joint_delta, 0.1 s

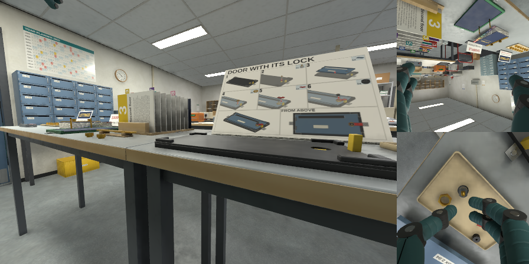R joints 118 68 -60 112 106 -103 21, 457 -151 79, 1 1 -100, 60 80 1, 16, tips 0 -17 146, 12 16 147, -12 16 147. L joints 168 34 51 125 88 98 -14, 206 578 335, 65 58 -50, -63 78 8, 126, tips 0 75 145, 12 -74 147, -12 -74 147. Torso joints 352. Base. Camera 166 54 58, 81 58 -9, 58 -81 0

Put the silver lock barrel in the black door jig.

R483499492525486521544501t500500500i500500500m500500500 B500500500
